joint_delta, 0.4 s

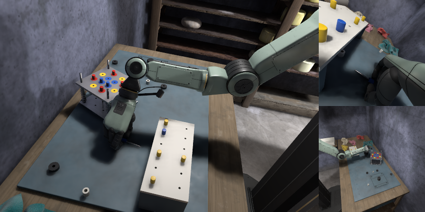R joints -7 35 59 35 -81 -71, 689 200 891, 0 0 -100, 22 97 0, 12, tips 22 35 129, 24 78 131, 8 53 89, -14 49 79. Torso joints 732. Base. Camera 547 664 1493, 5 -75 -66, -98 -17 12

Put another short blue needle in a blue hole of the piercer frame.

R500500501500500500492t500505500i501493500m500500499r500500500 B500500500
